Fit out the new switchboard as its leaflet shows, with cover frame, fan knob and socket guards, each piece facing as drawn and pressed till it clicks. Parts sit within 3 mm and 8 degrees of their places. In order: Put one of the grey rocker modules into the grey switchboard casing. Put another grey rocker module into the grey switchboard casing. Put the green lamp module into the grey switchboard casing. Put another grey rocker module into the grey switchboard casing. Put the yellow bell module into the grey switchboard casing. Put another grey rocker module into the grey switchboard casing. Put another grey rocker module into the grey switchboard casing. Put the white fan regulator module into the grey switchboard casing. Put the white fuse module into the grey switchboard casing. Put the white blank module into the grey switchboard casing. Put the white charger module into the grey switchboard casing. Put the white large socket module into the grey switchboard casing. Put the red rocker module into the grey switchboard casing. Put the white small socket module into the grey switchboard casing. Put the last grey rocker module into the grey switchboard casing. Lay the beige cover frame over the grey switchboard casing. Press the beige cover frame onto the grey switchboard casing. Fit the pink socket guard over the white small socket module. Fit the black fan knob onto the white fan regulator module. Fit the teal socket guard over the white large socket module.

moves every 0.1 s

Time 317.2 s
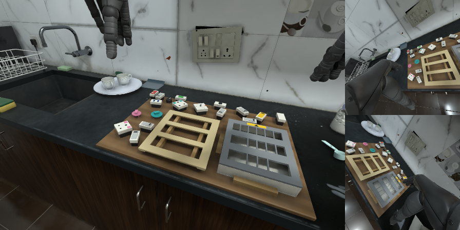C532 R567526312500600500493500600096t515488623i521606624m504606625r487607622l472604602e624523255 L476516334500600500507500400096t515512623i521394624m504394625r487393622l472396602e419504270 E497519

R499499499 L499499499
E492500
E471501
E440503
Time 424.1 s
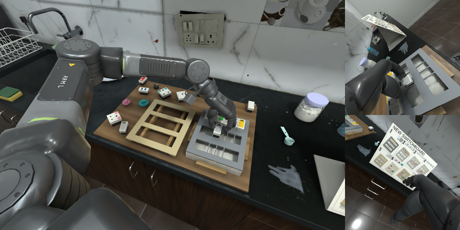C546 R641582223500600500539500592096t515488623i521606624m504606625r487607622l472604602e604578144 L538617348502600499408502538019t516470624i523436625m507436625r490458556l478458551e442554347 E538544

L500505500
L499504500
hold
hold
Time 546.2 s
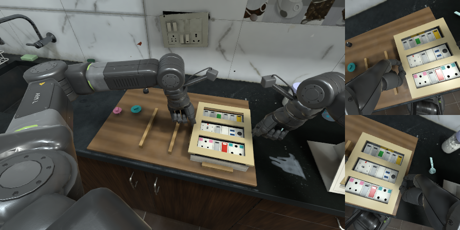C546 R565613328459582460532554578000t533578595i529610621m505540564r490538559l478538555e609562255 L512612340520582447495446416000t533422595i529390622m506460564r490463559l478463555e422565339 E538544

hold
R495499499 L503499496500502499500
R495499498501496501500 L503499495500501499500
R495501498 L503501494
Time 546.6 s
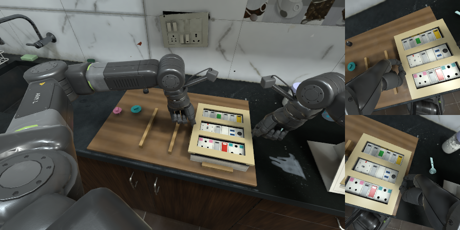C546 R565613328460582460531554578000t533578595i529610621m505540564r490538559l478538555e609562255 L512613339520582447496446416000t533422595i529391621m506460564r490463559l478463555e423565339 E538544

R495502498i505496500 L503502496i506503501
R495503499 L503503497
R495504499 L503503497
R496504499 L503504497i506503501
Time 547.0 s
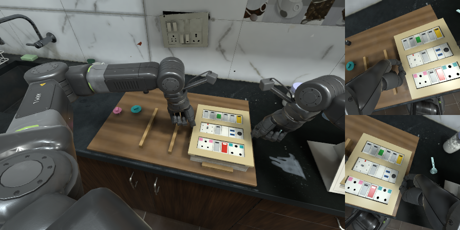C546 R565615328460582460531554578000t533578595i529609621m505540564r490538559l478538555e609563255 L512615339520582447496446416000t533422595i529391621m506460564r490463559l478463555e422565339 E538544

R496504499 L504504497
R495502499i506498501 L504502497
R495500499 L503500497
hold
Ri505496502
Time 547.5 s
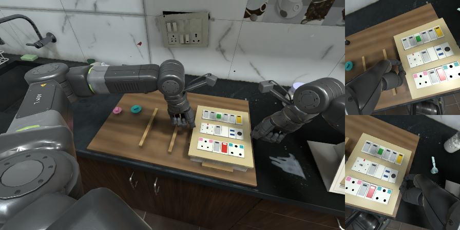C546 R565617328460582460531554578000t533578595i529610621m505540564r490538559l478538555e609564255 L512616339520582447496446416000t533422595i529391622m506460564r490463559l478463555e422566339 E538544

Li506502500
R496498499 L503498498
R500498498500498502500i505497501 L499499500
R504498496500499502500i505498500 L494499503500503498500
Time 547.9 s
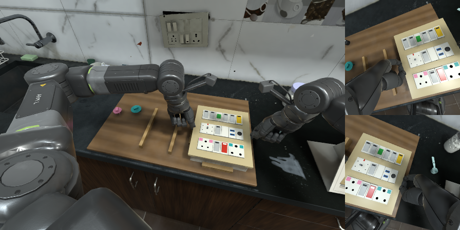C546 R565617328460582459531554578000t533578595i530610622m505540564r490538559l478538555e609564255 L512616339520582447496446416000t533422595i530391621m506460564r490463559l478463555e422566338 E538544

R508498496 L491498503
R509496496 L490497502
R508494497i502498500 L493495500500501500500i498499500
R504492497i496501500 L496492500i495498500
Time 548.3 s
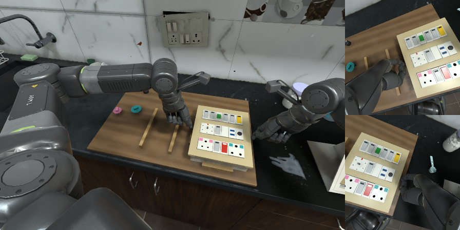C546 R569616327459582459530554579000t533578595i534607622m505540564r490538559l478538555e611564253 L508616340520582446494446416000t533422595i534392622m506460564r490463559l478463555e418565337 E538544

R500489499i495502500 L500488499i495498500
R497487500 L504487498
R492488501 L509488497
R488491501 L512491496i499500500
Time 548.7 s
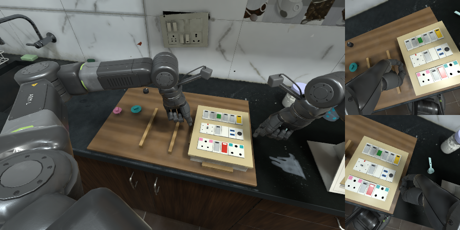C546 R567611327459582459530554579000t533578595i529610622m505540564r490538559l478538555e611562254 L510611340520582446493446416000t533422595i529390622m506460564r490463559l478463555e420564337 E538544

R486495502 L514495496
R488498502 L513498495
R490500501 L510500496
R494501500 L506501497
